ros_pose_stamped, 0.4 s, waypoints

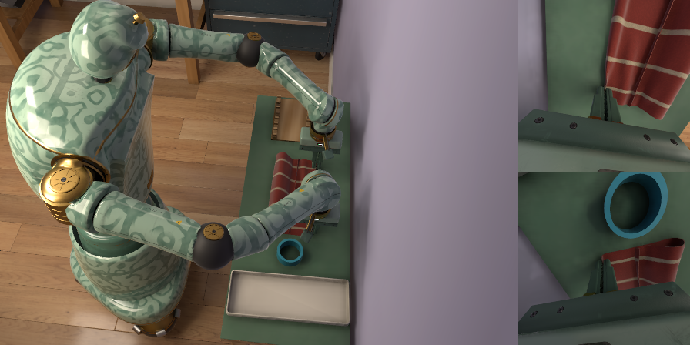R 624 -104 17, 0 8 -100, -100 1 0, 2. L 624 107 18, -1 -8 -100, -100 1 1, 2. Base. Camera 555 -717 1133, -7 57 -82, 99 12 0
right_pose: {position: {x: 0.6242, y: -0.1039, z: 0.0167}, orientation: {x: -0.703, y: 0.711, z: 0.027, w: 0.027}}
right_gripper: {position: 0.0021}
left_pose: {position: {x: 0.6237, y: 0.1072, z: 0.0178}, orientation: {x: 0.702, y: -0.711, z: 0.026, w: 0.030}}
left_gripper: {position: 0.0023}
base: {forward: 0.0000, left: 0.0000, turn_left: 0.000}

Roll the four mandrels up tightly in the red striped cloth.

right_pose: {position: {x: 0.5959, y: -0.1060, z: 0.0620}, orientation: {x: -0.703, y: 0.710, z: 0.013, w: 0.047}}
right_gripper: {position: 0.0000}
left_pose: {position: {x: 0.5953, y: 0.1096, z: 0.0667}, orientation: {x: 0.701, y: -0.711, z: 0.043, w: 0.013}}
left_gripper: {position: 0.0000}
